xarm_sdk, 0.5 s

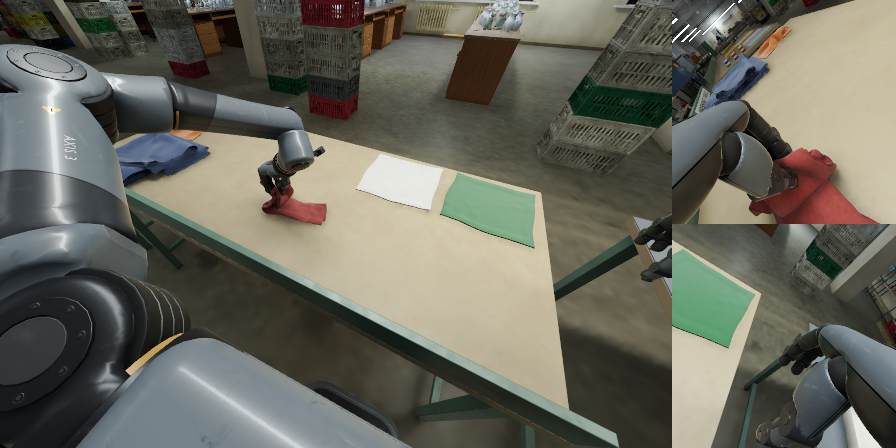R 529 -365 1000, 0 0 -100, 94 -33 0, 70, tips 17 4 123, 27 90 125, 6 90 124, -16 90 121. L 558 423 862, 3 11 -99, -24 -96 -12, 4, tips 15 -34 124, 24 -55 126, 6 -55 127, -13 -49 121. Base. Head 24 48. Camera 122 32 1314, 61 27 -74, 41 -91 0
right.set_servo_cartesian([529.1, -364.6, 1000.1, -179.9, 0.1, 70.5])
right.set_gripper_position(619)
right.move_thumb(16.9, 3.6, 123.2)
right.move_index(27.5, 89.7, 124.6)
right.move_middle(5.6, 90.1, 124.2)
right.move_ring(-16.5, 90.3, 121.2)
left.set_servo_cartesian([558.0, 423.2, 862.2, -173.3, -0.2, -14.0])
left.set_gripper_position(37)
left.move_thumb(15.5, -33.8, 124.5)
left.move_index(24.1, -54.5, 125.9)
left.move_middle(5.6, -54.5, 127.2)
left.move_ring(-12.7, -48.6, 121.1)
base.move(0.0, 0.0, 0.0)
head.move(24.1, 48.0)

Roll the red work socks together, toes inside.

right.set_servo_cartesian([529.3, -364.8, 999.9, -179.9, 0.1, 70.5])
right.set_gripper_position(620)
right.move_thumb(17.0, 3.5, 123.2)
right.move_index(27.2, 90.3, 124.5)
right.move_middle(5.6, 90.3, 124.2)
right.move_ring(-16.2, 90.5, 121.2)
left.set_servo_cartesian([557.2, 403.3, 858.4, -158.0, -0.4, -11.8])
left.set_gripper_position(0)
left.move_thumb(21.8, -74.2, 104.7)
left.move_index(22.1, -29.8, 114.0)
left.move_middle(5.6, -37.2, 117.9)
left.move_ring(-12.2, -48.0, 121.3)
head.move(24.2, 48.0)
